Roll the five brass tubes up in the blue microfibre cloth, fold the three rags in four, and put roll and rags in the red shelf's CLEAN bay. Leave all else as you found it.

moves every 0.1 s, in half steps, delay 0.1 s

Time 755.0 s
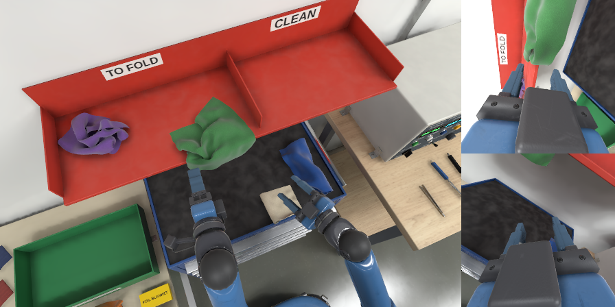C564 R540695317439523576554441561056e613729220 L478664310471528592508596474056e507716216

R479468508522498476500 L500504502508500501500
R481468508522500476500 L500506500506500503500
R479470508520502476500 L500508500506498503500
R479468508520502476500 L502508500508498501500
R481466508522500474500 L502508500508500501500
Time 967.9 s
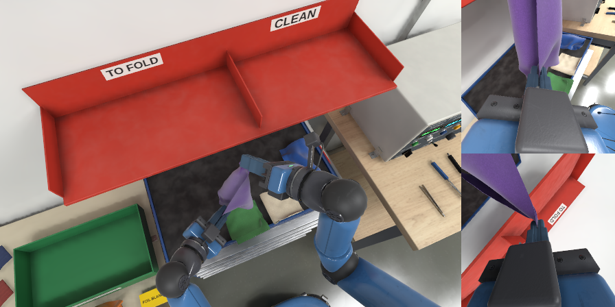C564 R507645314427542553436432465002e570695262 L494693297545542578572534440006e500721201

R494508480483514512500 L449480468498494524500
R492510477483514512500 L449480468498496524500
R492512477481516512500 L449482466500496526500
R490516475481516512500 L447482467500494526500
R490522473481516514500 L447482467500494526500
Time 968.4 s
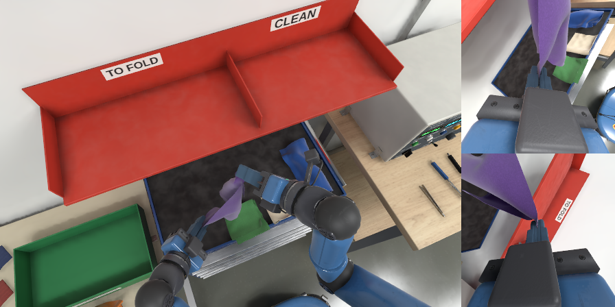C564 R505648308429543556441420487002e567697257 L480687288530552580564551443006e494719202

R489526471481516514500 L447484467499494528500
R487528471481516512500 L449484464499494528500
R487532469479516512500 L449484464501494528500
R485536465479516514500 L449486464501492530500
R483540465479516514500 L451488464499492530500
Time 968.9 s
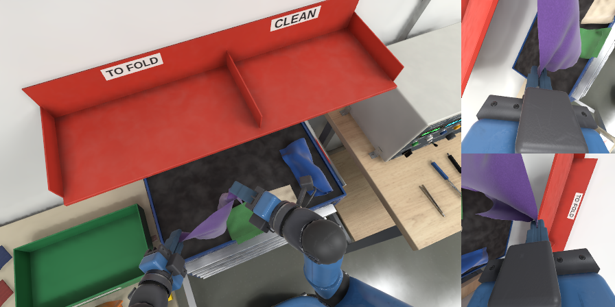C564 R502655300433546558451414511002e566702248 L465683278511557581552566446006e488717202

R483544465481516514500 L453490466499494528500
R483546465481516514500 L455492466501494528500
R483548463481516514500 L457494468501494528500
R483548463481516512500 L461496469500494526500
R481548466483514512500 L465498471500494524500
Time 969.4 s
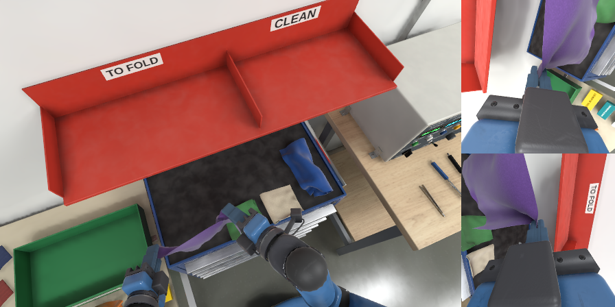C564 R497668290436548560467412535002e569710237 L452680269490558581535578448006e485718198

R481548468483512510500 L468498475500494522500
R486540473487510507500 L474498478500496518500
R490528481491508507500 L482500483499498514500
R495516488494504505500 L491500493499498508500
hold
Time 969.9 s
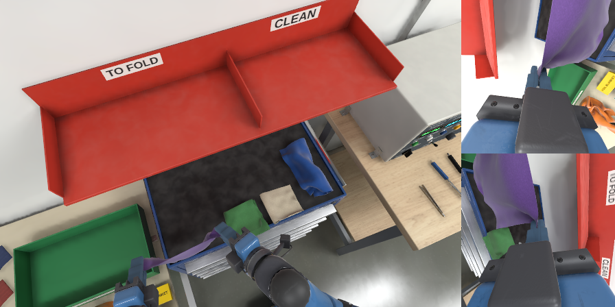C564 R492680282438551560479416550002e573714230 L444680262476555580522583449006e487720194

hold
hold
hold
hold
hold
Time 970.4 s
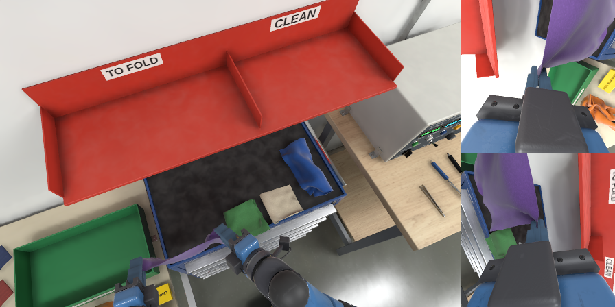C564 R492680282438551560480416550002e573714229 L443680262475555580521583449006e487720194

hold
hold
hold
hold
hold
